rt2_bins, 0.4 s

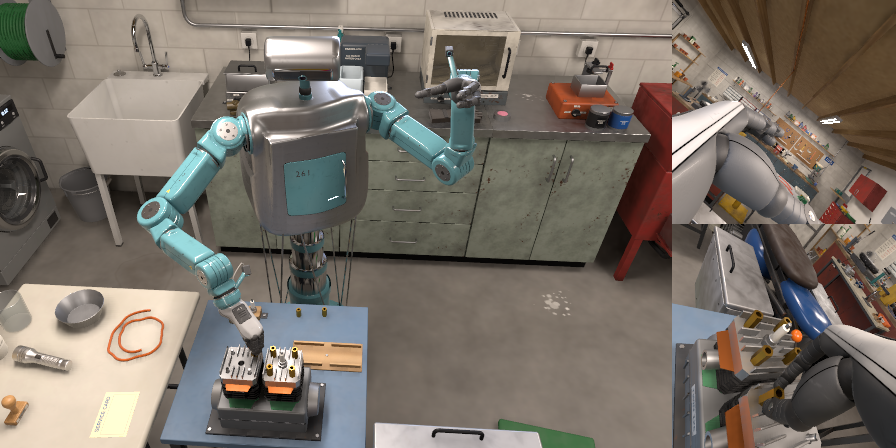R 557 -320 985, 0 0 -100, 94 35 0, 5, tips 16 32 124, 16 60 126, 7 45 70. L 512 151 1552, 27 -96 5, -92 -28 -27, 96, tips 15 12 123, 21 -106 124, 4 -106 125. Base. Camera 1383 -418 2015, -73 28 -62, 36 93 0

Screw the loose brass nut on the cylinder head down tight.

0 128 128 128 128 128 128 246 118 131 128 138 125 128 128 128 128 128 128 128 128 128 128 0 128 128 128 128 128 128 128 128 128 128 128 128
